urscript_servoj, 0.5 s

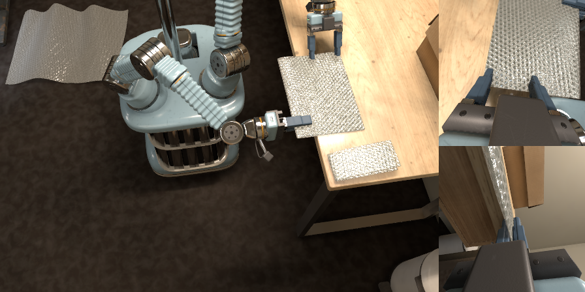R joints -61 49 -25 79 110 53 153, 445 375 870, 0 100 0, 0 0 100, 8. L joints 26 -38 -18 104 5 71 -52, 225 480 883, 65 0 -76, 0 -100 0, 70. Torso joints 242. Camera 950 89 1930, -40 2 -91, 14 99 -4
servoj([-1.0606, 0.8518, -0.4302, 1.3766, 1.9266, 0.9313, 2.6759]) # right
rq_move(232) # right
servoj([0.4572, -0.6710, -0.3125, 1.8181, 0.0822, 1.2428, -0.9045]) # left
rq_move(65) # left
set_torso([0.242])

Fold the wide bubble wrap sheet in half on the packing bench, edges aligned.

servoj([-1.0771, 0.8435, -0.4481, 1.3502, 1.9052, 0.9222, 2.5414]) # right
rq_move(255) # right
servoj([0.4512, -0.6713, -0.3237, 1.8217, 0.0872, 1.2375, -0.9102]) # left
